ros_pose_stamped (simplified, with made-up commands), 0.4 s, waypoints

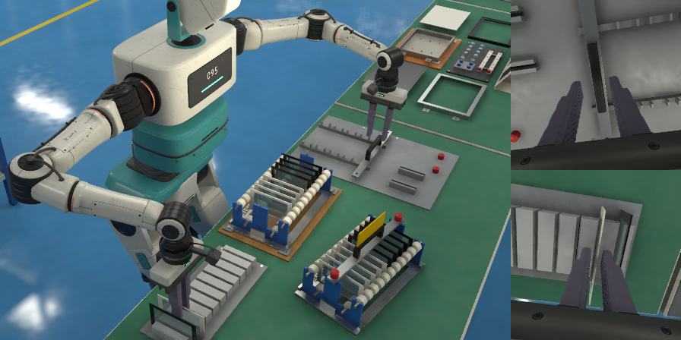R 365 -460 64, 0 0 -100, 0 -100 0, 15. L 487 414 89, 0 0 -100, -100 0 0, 37. Base. Camera 937 -1163 1116, -39 70 -60, 86 51 3
right_pose: {position: {x: 0.3648, y: -0.4600, z: 0.0638}, orientation: {x: 1.000, y: 0.001, z: -0.001, w: 0.001}}
right_gripper: {position: 0.0150}
left_pose: {position: {x: 0.4873, y: 0.4144, z: 0.0893}, orientation: {x: -0.707, y: 0.707, z: 0.000, w: 0.001}}
left_gripper: {position: 0.0372}
base: {forward: 0.0000, left: 0.0000, turn_left: 0.000}

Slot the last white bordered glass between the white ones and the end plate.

right_pose: {position: {x: 0.3647, y: -0.4601, z: 0.0638}, orientation: {x: 1.000, y: 0.001, z: -0.001, w: 0.001}}
right_gripper: {position: 0.0000}
left_pose: {position: {x: 0.4875, y: 0.4147, z: 0.0893}, orientation: {x: -0.707, y: 0.707, z: 0.000, w: 0.000}}
